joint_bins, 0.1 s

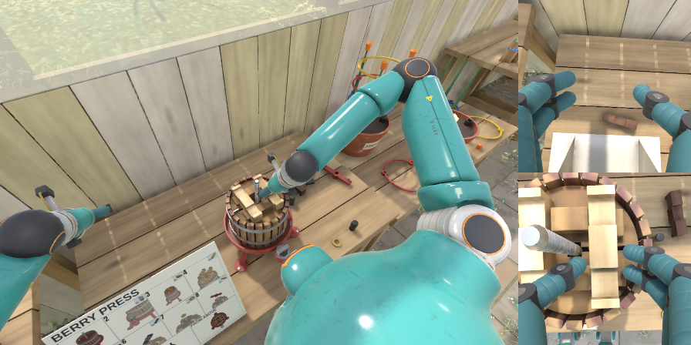R joints 121 57 -104 131 -109 67 14, 426 -105 290, 46 -1 -89, 1 -100 2, 36, tips 0 -27 145, 12 26 146, -12 26 146. L joints 81 98 -57 119 -101 64 -42, 518 358 413, 65 0 -76, 0 -100 0, 57, tips 0 37 145, 12 -36 146, -12 -37 147. Torso joints 476. Base. Camera 56 173 905, 56 -35 -75, -54 -84 -1

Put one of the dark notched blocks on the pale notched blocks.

129 138 127 126 136 125 113 85 128 124 128 128 132 128 128 132 128 128 128 128 128 128 128 128 115 128 128 128 128 128 128 128 128 128 128 128 128 128
